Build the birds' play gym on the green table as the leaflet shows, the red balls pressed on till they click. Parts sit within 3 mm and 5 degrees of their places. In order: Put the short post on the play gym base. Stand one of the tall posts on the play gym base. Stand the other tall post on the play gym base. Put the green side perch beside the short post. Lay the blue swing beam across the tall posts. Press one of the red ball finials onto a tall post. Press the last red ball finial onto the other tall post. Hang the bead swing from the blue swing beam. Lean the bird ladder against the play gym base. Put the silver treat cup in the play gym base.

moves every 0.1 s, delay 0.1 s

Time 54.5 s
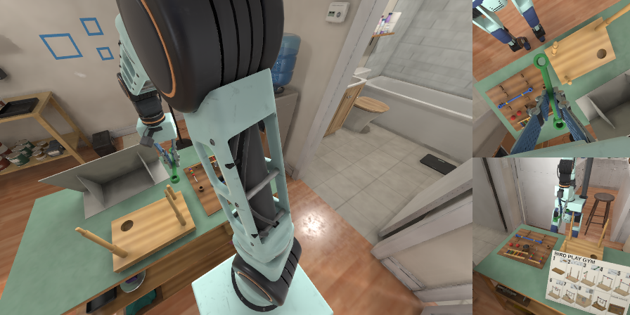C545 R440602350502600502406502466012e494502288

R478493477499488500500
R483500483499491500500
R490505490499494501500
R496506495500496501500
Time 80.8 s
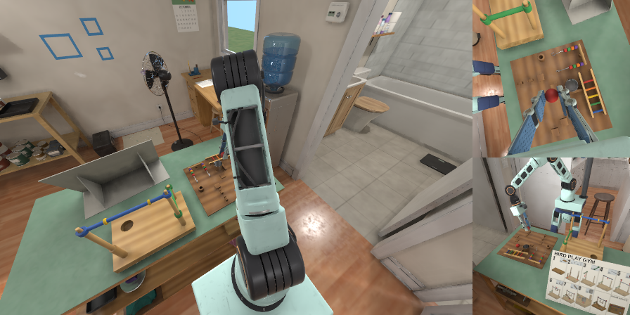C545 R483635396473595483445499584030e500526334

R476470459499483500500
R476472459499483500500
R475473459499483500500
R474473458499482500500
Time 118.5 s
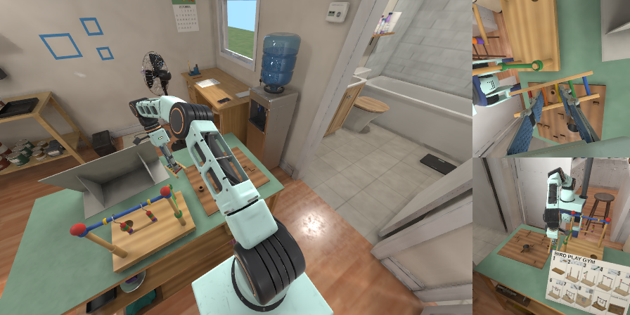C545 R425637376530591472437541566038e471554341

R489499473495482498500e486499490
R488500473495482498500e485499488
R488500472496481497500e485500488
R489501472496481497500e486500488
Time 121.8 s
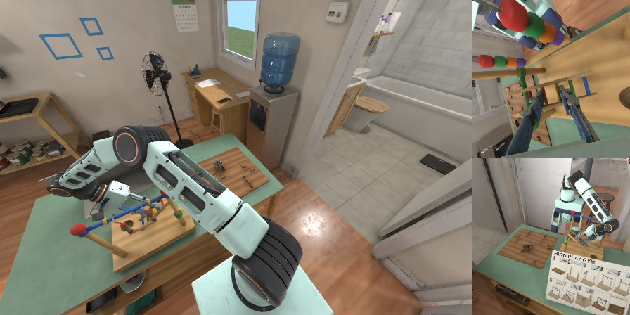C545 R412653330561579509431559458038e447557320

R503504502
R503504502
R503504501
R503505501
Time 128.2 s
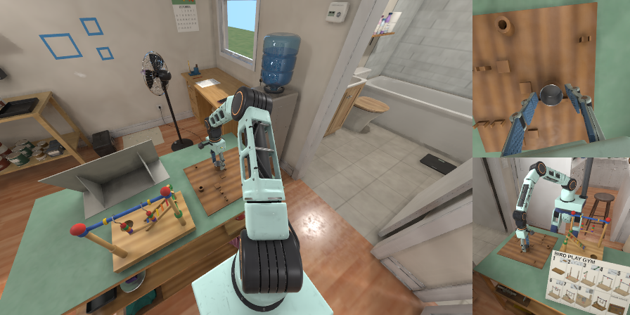C545 R473671413500600499432501573069e510549352

hold
R500500500500500500469
hold
hold
hold
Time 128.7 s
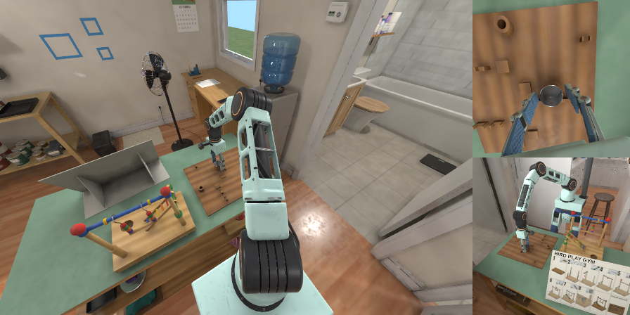C545 R473671413500600500432501573063e510550352

hold
hold
hold
hold
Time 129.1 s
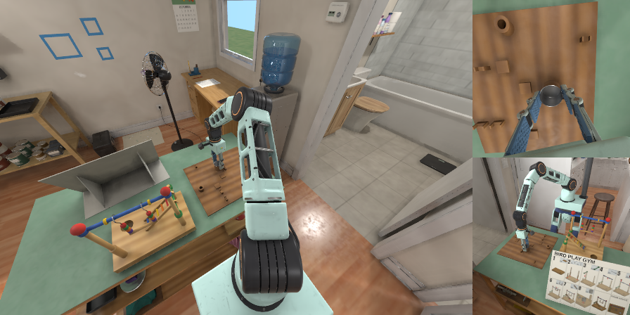C545 R473671413500600500432501573048e510550352

R498488500
R493478500
R480476499
R465482498
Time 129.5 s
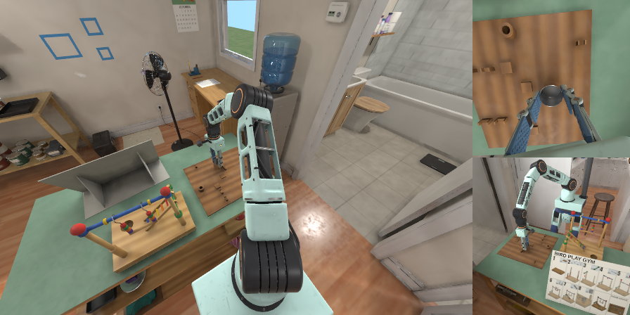C545 R471665413500600500432500573048e510547351

R454488495
R449493491
R448495487500502500500
R449496484500504500500
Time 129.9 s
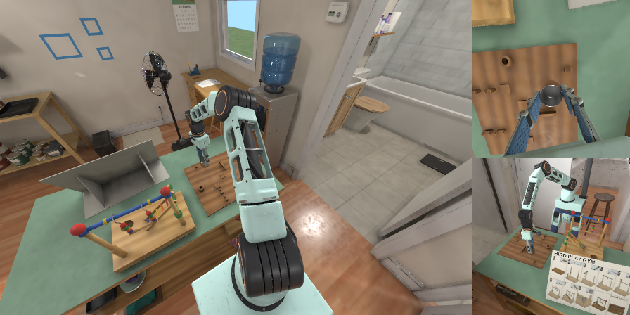C545 R451660410501600499432501573048e499548349

R449497480500505501500
R450498477501506501500
R453498474501506500500
R454497471500506501500e474501490
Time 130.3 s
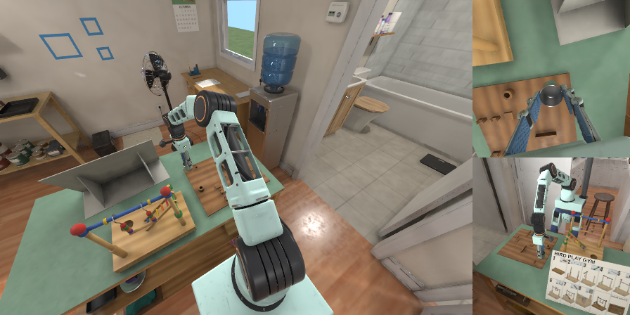C545 R429659401500600500438500579048e486549346

R455498468500506501500e477500489
R458498466500506500500e476499487
R461497463500506500500e476497485
R462497460500506501500
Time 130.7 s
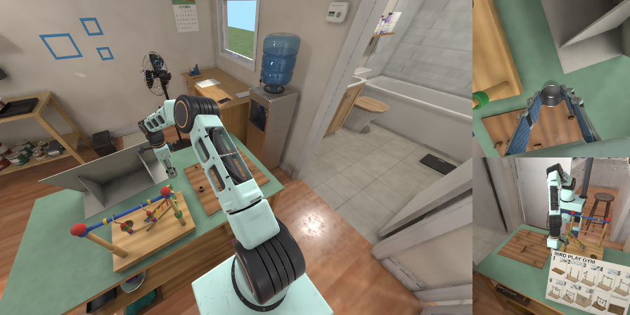C545 R410658387500600500446500584048e475549341

R466497458500506501500
R468497457500506500500
R470497455500506500500
R472497453499506500500
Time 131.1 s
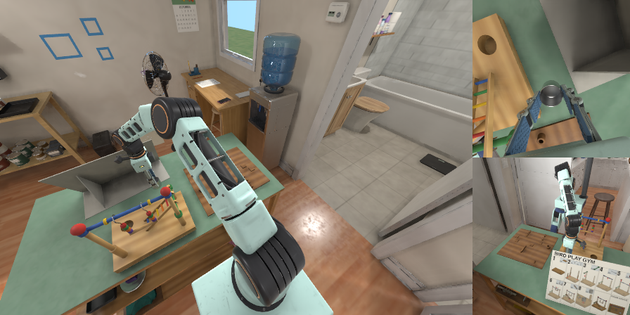C545 R395657368500600501454499589048e465546333

R476498451499506500500
R479498451500506500500
R481499449500506500500
R483500449500506500500
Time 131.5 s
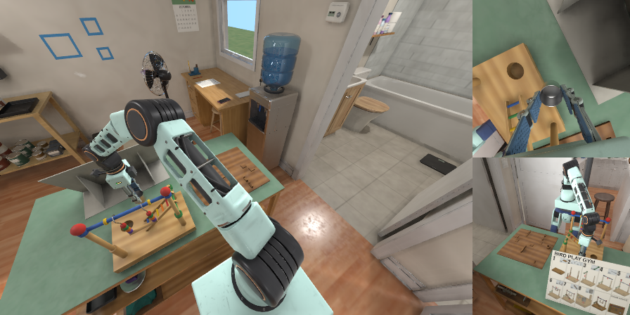C545 R384656347500600501463499593048e458543323

R487502453500505500500
R490503459499505500500
R494506467499504500500
R496508477500503500500
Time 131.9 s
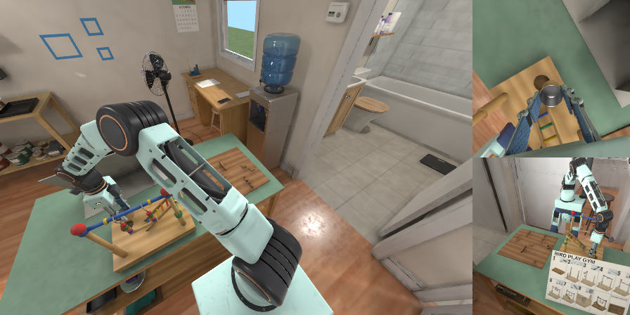C545 R379657328500600501470499595048e452540313

R499508486
R499507493
R500505498
hold
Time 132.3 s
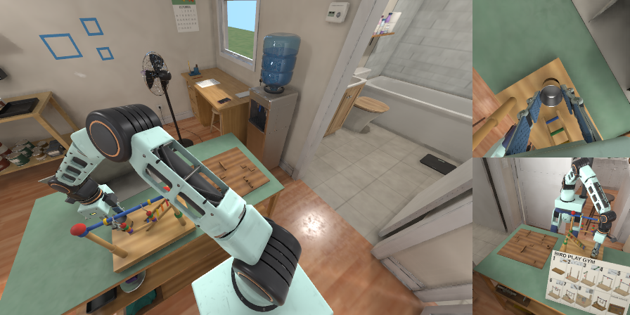C545 R378660322500600501472499596048e450540310

R500501500
hold
R500500500
hold
R500500500500500501500
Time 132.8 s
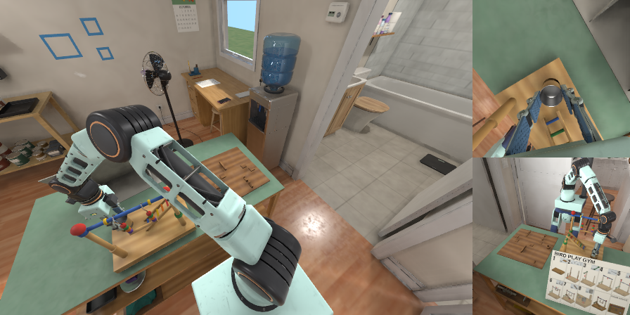C545 R378661322500600501472499596048e450541310

R501502501499500503500
R502503501498500506500
R502503501497500508500
R501503500497500508500
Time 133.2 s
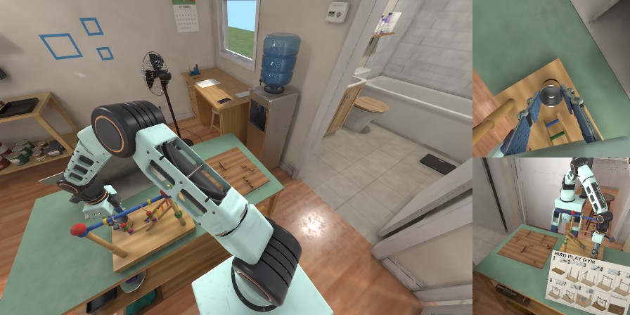C545 R379662322494600499472499596048e452539312

R501504501497500508500
R502504501497500507500
R501504501498500504500
R500504500
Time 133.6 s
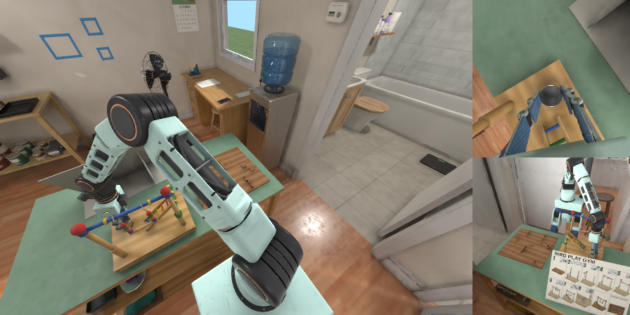C545 R379664322483598495472500596048e457537316

R501503500
R502502501
R503501501
hold
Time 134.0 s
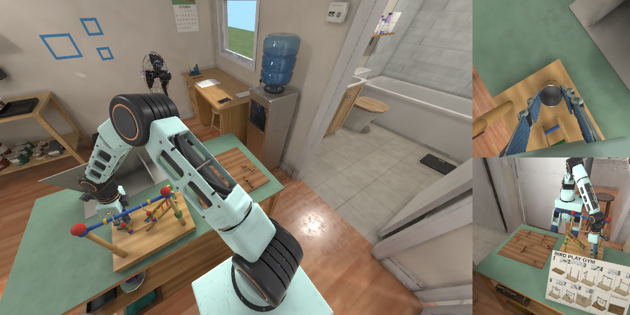C545 R380665323483598495472500596048e457538317

R501500500501500497500
R500501500502500494500
R499502500502501493500
R499502500502500494500
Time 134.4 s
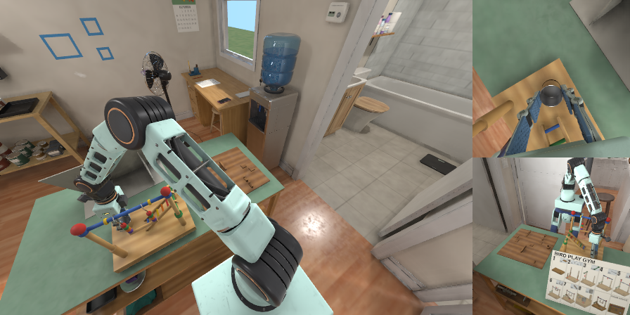C545 R380665323488599496472500596048e456538316

R499503500502500494500
R499503500502500495500
R499504500501500496500
R500504500501500497500
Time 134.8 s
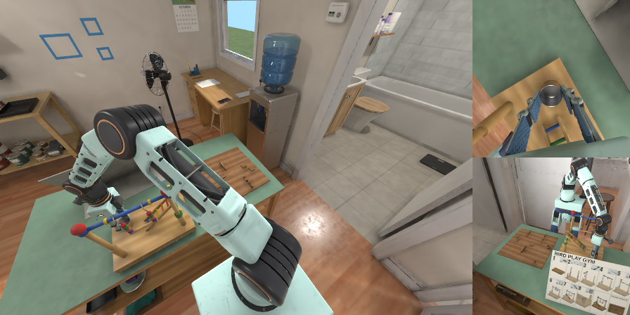C545 R379666322495600499472500596048e451542313

R499503500501500497500
R499503500501500497500
R500504500
R500505500
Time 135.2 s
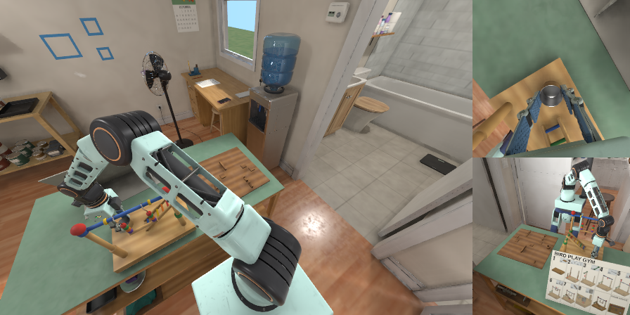C545 R378667322500600500472500596048e448545312

R500504500
R500504500
R500504500
R500504500
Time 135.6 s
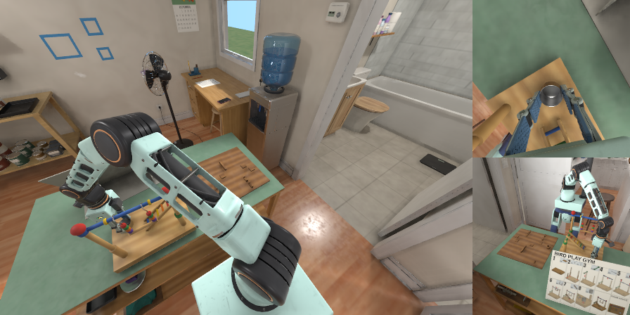C545 R378669322499600500472500596048e448546312

hold
hold
R500502500500500500520
hold
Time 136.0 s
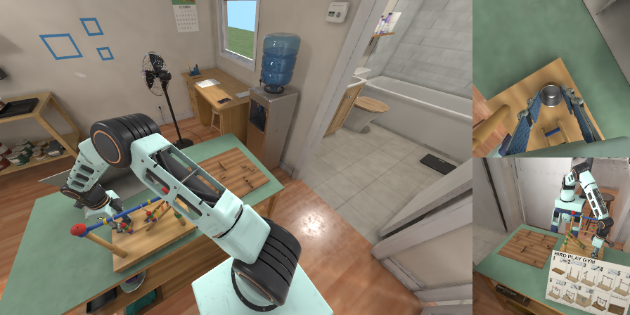C545 R378670322500600500472500596048e447546312

hold
hold
hold
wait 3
R500487500
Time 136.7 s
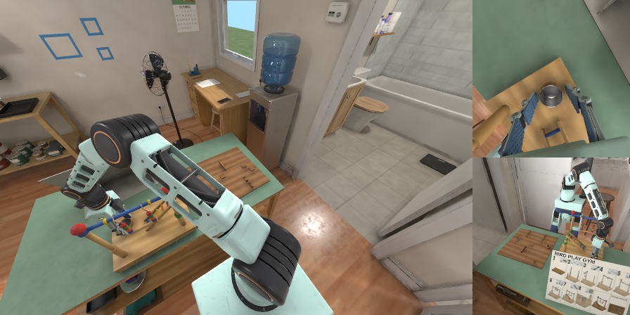C545 R378670322500600500472500596068e447546312

R499474501
R497464504
R493461508500500500522
R490462512
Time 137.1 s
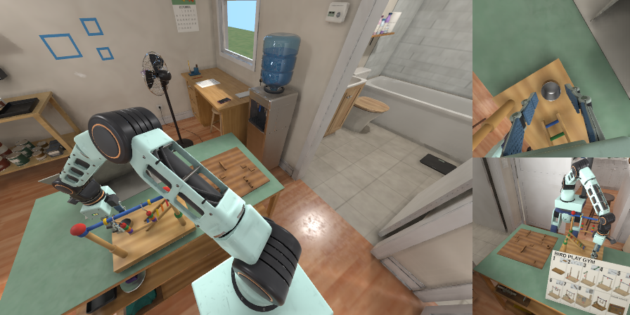C545 R377661323499600500472500596068e450541311

R488466513
R488471512
R490478510
R493484508
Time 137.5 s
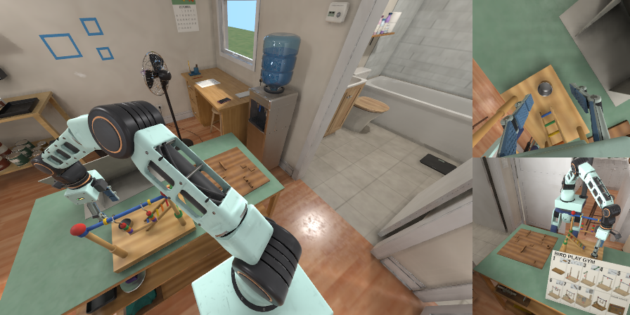C545 R373645328499600500472500596090e452539311

R495490505
R498495502
hold
R500500500
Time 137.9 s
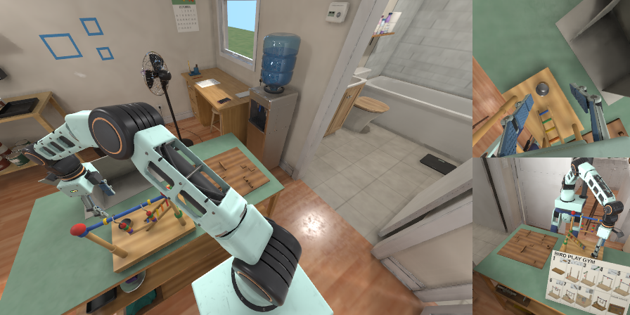C545 R370640330499600500472500596090e451540311

hold
hold
hold
hold
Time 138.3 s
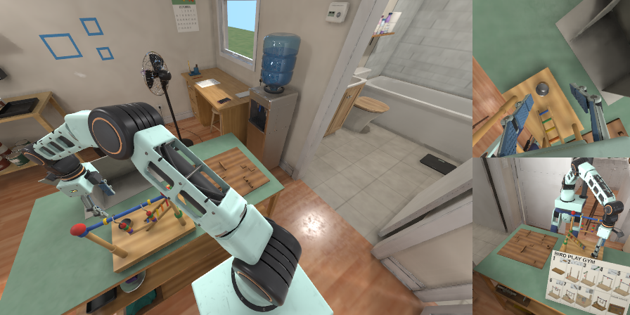C545 R370640330499600500472500596090e451540311

hold
hold
hold
hold
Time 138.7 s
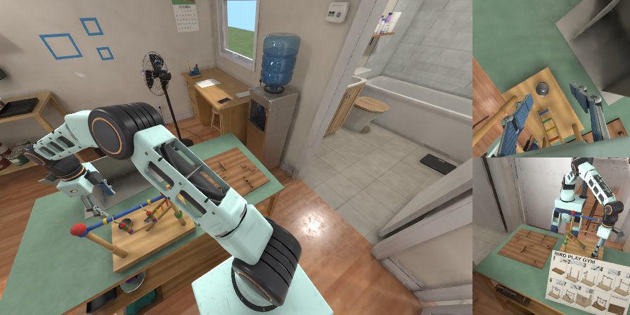C545 R370640330499600500472500596090e451540311

done
